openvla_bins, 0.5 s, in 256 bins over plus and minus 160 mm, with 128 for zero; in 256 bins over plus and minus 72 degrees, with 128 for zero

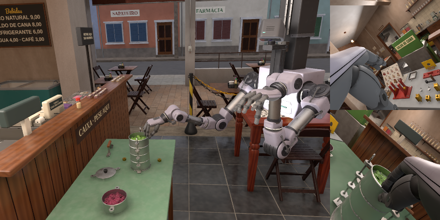R -102 164 1480, -36 91 21, -88 -27 -38, 0, tips 16 41 124, 21 53 126, 5 52 124, -12 57 121, -29 49 109. L 306 20 876, -47 88 0, 76 41 51, 96, tips 15 12 123, 26 -105 124, 5 -106 125, -16 -106 122, -40 -102 103. Base. Camera 1601, -3 -95 -31

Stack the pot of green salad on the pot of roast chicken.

127 130 129 128 128 127 0 127 125 131 128 130 129 128 129 128 128 128 128 128 128 128 128 128 128 128 128 128 255 128 128 128 128 128 128 128 128 128 128 128 128 128 128 128 128 128 128
